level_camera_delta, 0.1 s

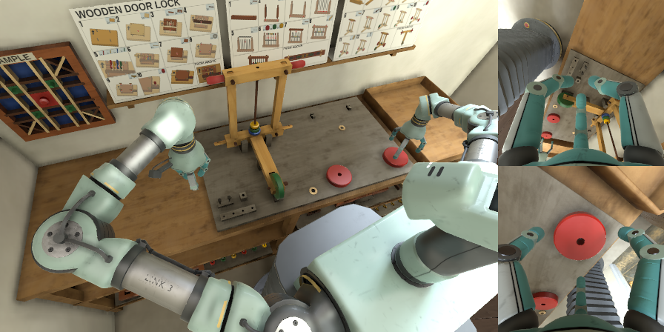R 709 885 707, 3 99 -10, 31 -10 -94, 120, tips 0 -68 146, 59 34 146, -59 34 147. L -149 614 375, 0 100 0, -96 0 28, 28, tips 0 22 146, 19 -11 146, -19 -11 146. Base. Camera 1780, 1 83 56, 100 -2 0

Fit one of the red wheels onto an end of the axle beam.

R499510499500500500499t500500500i500499500m500500500 L500500500500500500499t500500500i500500500m500500500 B500500500
